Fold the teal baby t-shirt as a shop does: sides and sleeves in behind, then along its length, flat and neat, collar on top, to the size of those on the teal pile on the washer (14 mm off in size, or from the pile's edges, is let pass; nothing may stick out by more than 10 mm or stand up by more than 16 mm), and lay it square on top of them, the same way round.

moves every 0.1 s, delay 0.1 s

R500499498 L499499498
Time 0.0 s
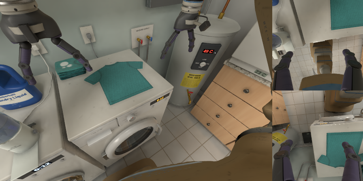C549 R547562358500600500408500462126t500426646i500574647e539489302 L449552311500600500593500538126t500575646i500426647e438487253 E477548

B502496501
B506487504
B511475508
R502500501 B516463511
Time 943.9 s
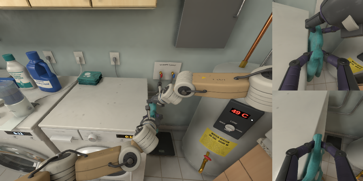C537 R528615374483575564598509516003t500489645i500508645e583540302 L524617350527545585594469487002t500512645i500492644e447594277 E497536

R490502499503496494500 L492501499498494493500
R490502499503496494500 L492500499498494494500
R489501500503496494500 L491500499498494493500e502507493
R488500499503496494500 L490499499499494493500e502508492
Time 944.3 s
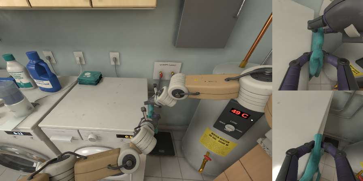C537 R524616374485574566597500522003t500489645i500508645e577540303 L521618351524546586592460496002t500512645i500492644e447596275 E497536

R488500499503496493500 L490499499499494493500
R489499500503496493500 L490499499499494494500
R488499500502496495500 L489499499498494494500
R489499499501497496500 L489499499499495495500
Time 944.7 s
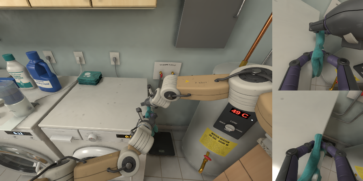C537 R520616375488573568595490528003t500489645i500508645e571540304 L518618351521545587587452504002t500512645i500492645e446598273 E497536

R489500499501498497500 L490499500499495495500
R488500499501498497500 L490499500499496495500
R488500500501497497500 L489498499499496495500
R488499500501497497500 L489499499500496495500
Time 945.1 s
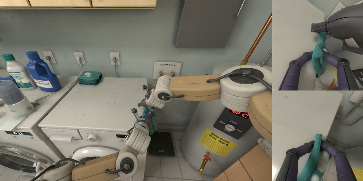C537 R516617375489572568594486531003t500489645i500508645e567541304 L514618351519546587584446510002t500512645i500492645e445599273 E497536

R489499499501498497500 L489499499500495495500e500505494
R489499499502498496500 L489498499499495495500e501506492
R488499499502497496500 L489498499499496495500
R488499500501498497500 L489499500499496496500
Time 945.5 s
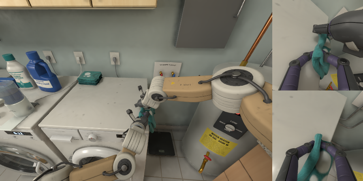C537 R511617375490572569592481534003t500489645i500508645e561541303 L509618351517545587579440516002t500512645i500492645e444601271 E497536

R488499500 L489499500
R488498499 L488498499
R489498499 L488498499
R488498500501499500500 L488498500
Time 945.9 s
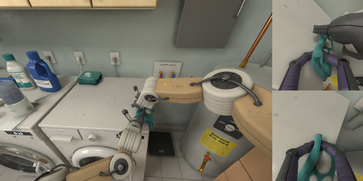C537 R506617376491572569591478535003t500489645i500508645e555542302 L505618352516546587576438519002t500512645i500492645e442602270 E497536

R488498500 L488499500
R488498500 L488498500
R488499499500500500500 L488498500
R490499499 L488498499e488501500
